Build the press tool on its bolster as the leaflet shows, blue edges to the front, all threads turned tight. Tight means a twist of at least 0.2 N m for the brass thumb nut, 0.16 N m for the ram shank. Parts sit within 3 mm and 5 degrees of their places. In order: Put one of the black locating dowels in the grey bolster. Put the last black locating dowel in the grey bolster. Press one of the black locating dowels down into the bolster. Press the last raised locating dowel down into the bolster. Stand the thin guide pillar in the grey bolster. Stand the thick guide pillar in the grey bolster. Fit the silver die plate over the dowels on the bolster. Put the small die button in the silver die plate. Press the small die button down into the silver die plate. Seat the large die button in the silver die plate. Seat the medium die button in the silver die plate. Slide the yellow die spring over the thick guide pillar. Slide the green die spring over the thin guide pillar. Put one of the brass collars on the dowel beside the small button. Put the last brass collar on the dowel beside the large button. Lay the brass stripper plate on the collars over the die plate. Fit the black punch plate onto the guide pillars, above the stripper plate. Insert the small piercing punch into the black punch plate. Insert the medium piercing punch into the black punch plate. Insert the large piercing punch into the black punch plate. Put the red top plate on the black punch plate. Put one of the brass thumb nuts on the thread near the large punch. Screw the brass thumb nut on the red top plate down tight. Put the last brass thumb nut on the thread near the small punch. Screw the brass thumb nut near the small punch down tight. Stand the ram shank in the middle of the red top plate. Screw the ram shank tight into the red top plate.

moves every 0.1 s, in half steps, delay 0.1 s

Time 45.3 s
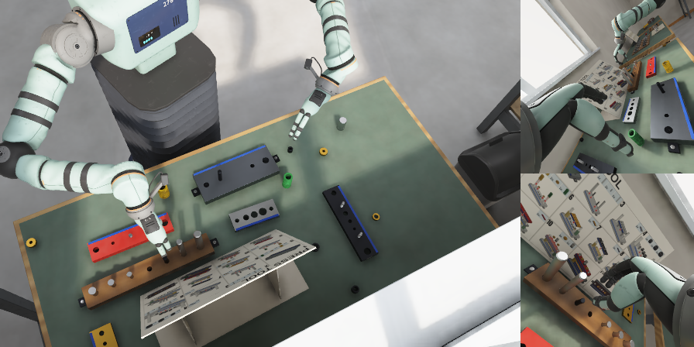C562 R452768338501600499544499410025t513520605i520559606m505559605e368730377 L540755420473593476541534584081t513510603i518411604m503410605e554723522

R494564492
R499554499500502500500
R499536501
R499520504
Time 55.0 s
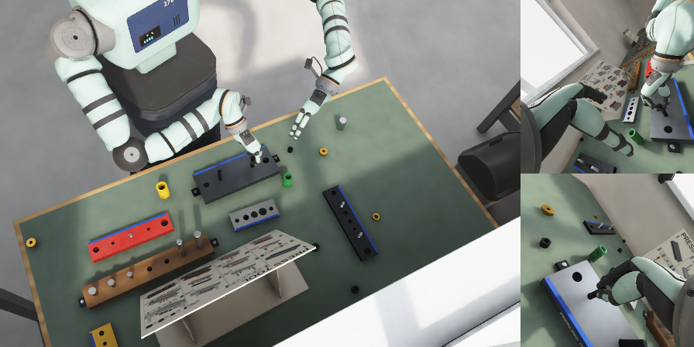C562 R509789413504600492566492425001t513532604i520544605m504549605e429750393 L540755421472593475541534584081t513510603i518411604m503410605e554723522

R497498497504500498500
R496498499504500498500
hold
hold
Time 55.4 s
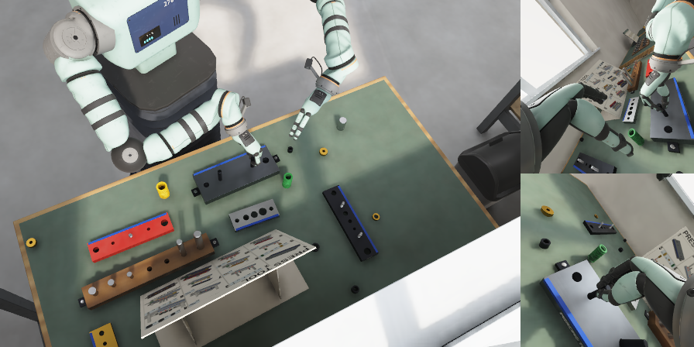C562 R509789413504600495566493425001t513532604i520544605m504549605e428750392 L540755421472593475541534584081t513510603i518411604m503410605e554723522

Rm500490495
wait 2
Rt500505499i499499500m500495498
Rt500501500i500500501m501500500
Rt500499500i500501500m500501500
Rt500499500i500501499m500502500
Rt500498500i500502499m500502500
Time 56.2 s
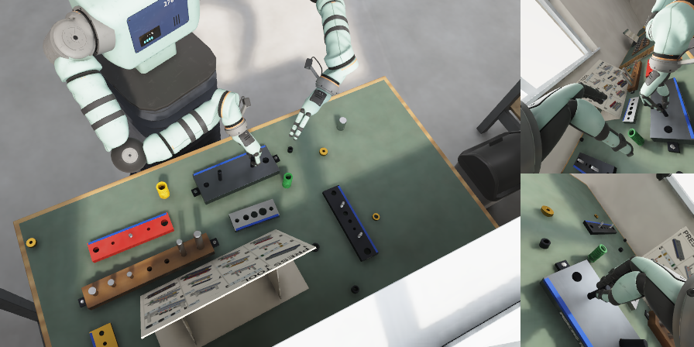C562 R509789413504600495566493425004t513531605i521545606m504551605e428750392 L540755421472593475541534584081t513510603i518411604m503410605e554723522

Rt500497500i500503500m500503500
R497496500t500491500i501513500m500509500
Rt500491500i500513500
Ri499509500m501505500
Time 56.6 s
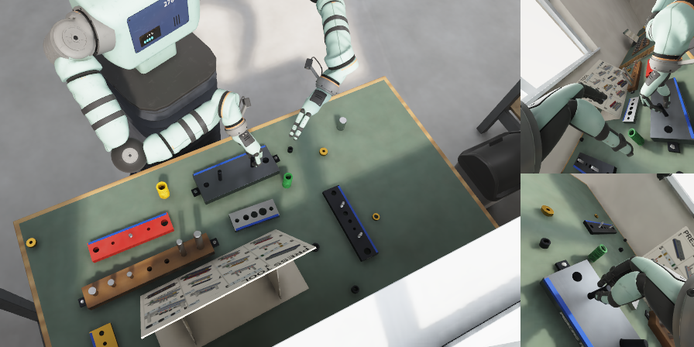C562 R509790413504600495566493425009t513529605i521547605m504553605e428750392 L540755421472593475541534584081t513510603i518411604m503410605e554723522

Rm501500500
hold
hold
R497490500
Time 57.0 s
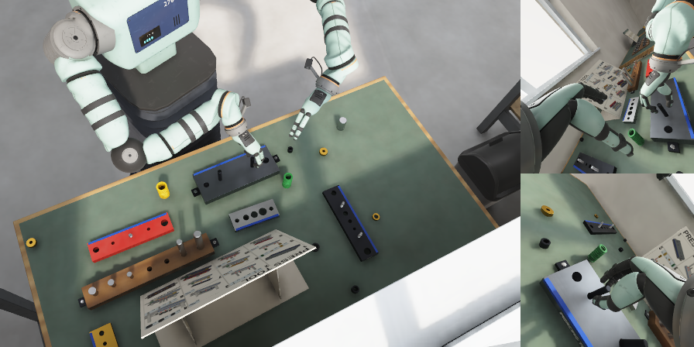C562 R509789413504600495566493425025t513521605i520558605m505559605e428750392 L540755421472593475541534584081t513510603i518411604m503410605e554723522

R497478500
R497474500
R497476500e505486494
R497480500
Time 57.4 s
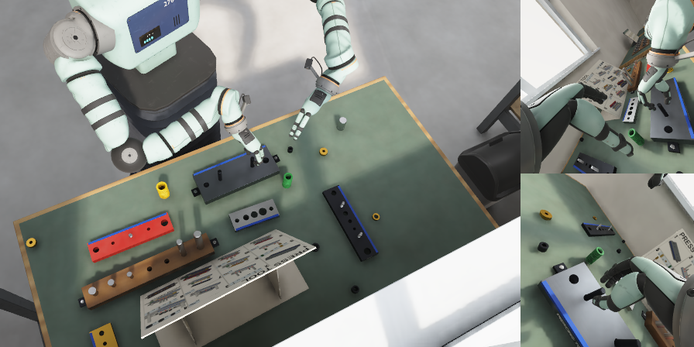C562 R509786413504600495566493425025t513521605i520558605m505559605e428749391 L540755421472593475541534584081t513510603i518411604m503410605e554723522

hold
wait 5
Rt503501500i501504500m500501500
Rt524512497i502519500m500511503
Rt540529487i502538494m500535502
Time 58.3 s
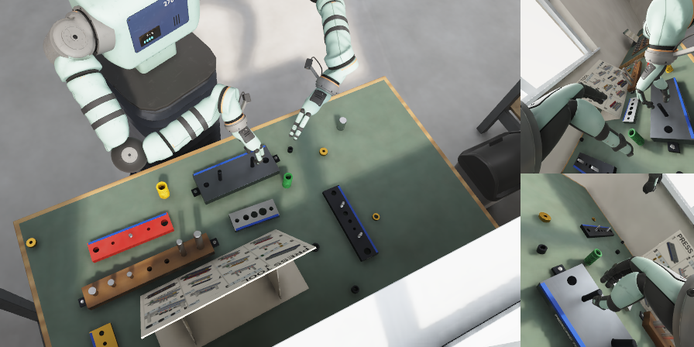C562 R509784413504600495566493425025t513521605i520559605m505559605e429747391 L540755421472593475541534584081t513510603i518411604m503410605e554723522

Rt539544473i502552479m499550494
Rt517551464i500539480m498555479
Rt494543468
Rt487526480i500508493m499518486
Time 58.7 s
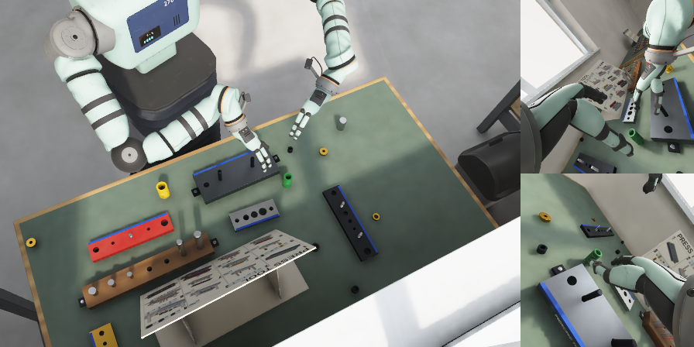C562 R509784413504600495566493425035t560562581i522610591m505610601e429747391 L540755421472593475541534584081t513510603i518411604m503410605e554723522

Rt490510493i501505494m500506493
Rt495503499
R503502497496500496500m500500499
R509510492490500491500i500501499m500499500
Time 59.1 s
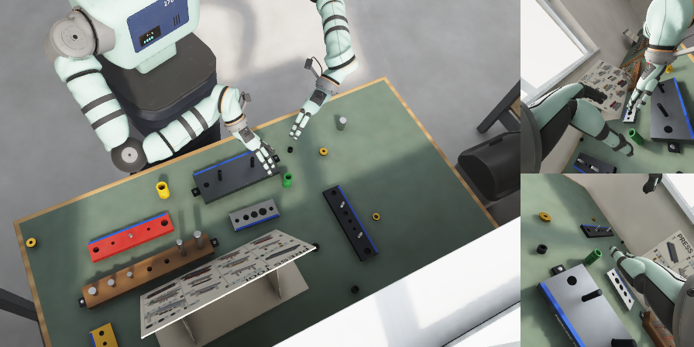C562 R509784413504600495566493425023t548587562i523619582m504627588e429747391 L540755421472593475541534584081t513510603i518411604m503410605e554723522

R516526485481500483500m500499500
R524542476469500472500m500503496
R523550480466500470500t501500500
R512552489470498471500m500505494e503520518
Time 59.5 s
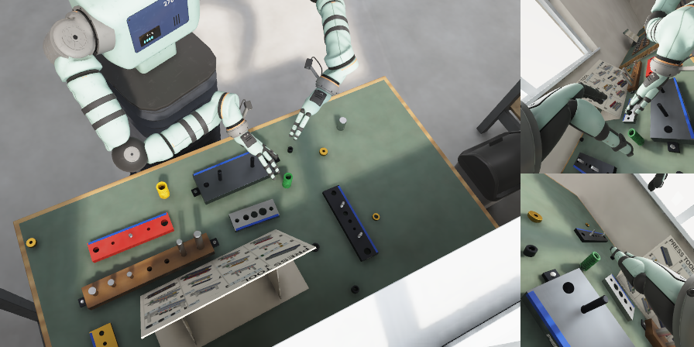C562 R513790409517596480564473428022t547587562i523620581m504624592e428750392 L540755421472593475541534584081t513510603i518411604m503410605e554723522

R504544496479498479500e502516515
R500528500t499500500e504512511
R496514502497500497500e503506505
hold
